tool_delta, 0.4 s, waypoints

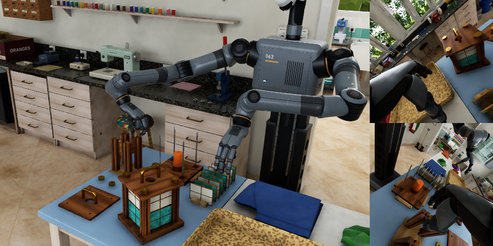R -191 628 1458, 0 100 0, 86 0 -50, 38, tips 17 20 123, 26 74 125, 6 74 124, -13 40 67. L 168 587 1110, 0 100 0, 53 0 85, 96, tips 17 13 122, 29 -106 123, 6 -107 125, -18 -107 121. Base. Camera 824, 1 37 93, 100 -3 0

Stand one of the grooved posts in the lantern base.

R499501520501500500501t500500500i500500500m500500500r500500500 L500500500 B500500500
